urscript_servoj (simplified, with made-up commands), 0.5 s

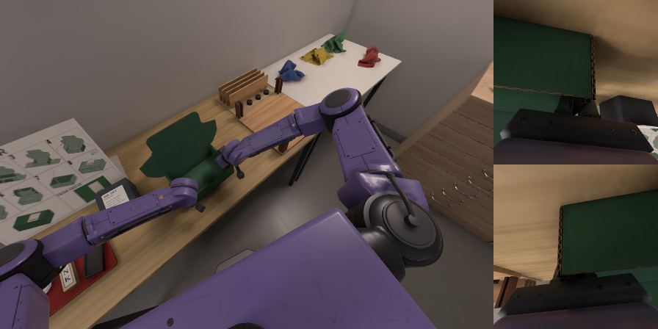R joints 90 37 55 100 -128 -47 88, 564 -132 25, 54 15 -83, -32 95 -4, 14. L joints 67 28 79 105 -118 -103 138, 496 83 33, 54 20 -82, -31 95 3, 15. Torso joints 773. Base. Camera 107 -31 695, 48 -24 -84, -45 -89 0
right: servoj([1.5635, 0.6441, 0.9565, 1.7521, -2.2315, -0.8145, 1.5365])
right: rq_move(216)
left: servoj([1.1727, 0.4836, 1.3847, 1.8277, -2.0542, -1.7993, 2.4049])
left: rq_move(215)
set_torso([0.773])
set_base([0.000, 0.000, 0.0000])

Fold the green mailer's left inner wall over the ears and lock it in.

right: servoj([1.5493, 0.6343, 0.9609, 1.7450, -2.2606, -0.8279, 1.5597])
right: rq_move(225)
left: servoj([1.1523, 0.4513, 1.3577, 1.7612, -2.0809, -1.7659, 2.3898])
left: rq_move(224)
set_torso([0.771])
set_base([0.000, 0.000, 0.0001])
